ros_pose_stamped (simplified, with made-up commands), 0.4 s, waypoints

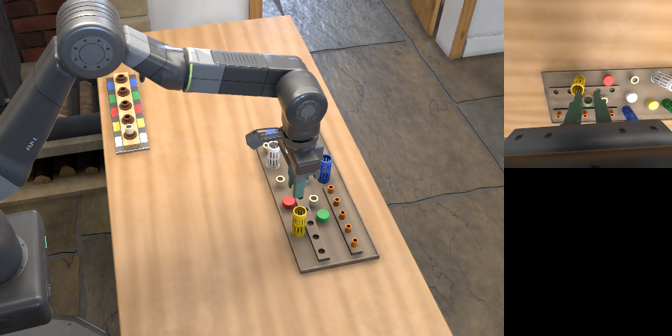R 691 -97 124, 1 0 -100, 0 100 0, 18. Base. Camera 359 -895 1040, 20 68 -71, 96 -28 0
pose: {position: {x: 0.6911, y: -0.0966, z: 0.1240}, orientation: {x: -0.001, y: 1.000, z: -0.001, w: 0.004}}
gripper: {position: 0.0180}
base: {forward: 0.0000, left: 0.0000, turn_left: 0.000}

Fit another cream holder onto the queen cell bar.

pose: {position: {x: 0.6033, y: 0.0290, z: 0.1237}, orientation: {x: -0.001, y: 1.000, z: 0.000, w: -0.001}}
gripper: {position: 0.0000}
base: {forward: 0.0000, left: -0.0001, turn_left: 0.000}
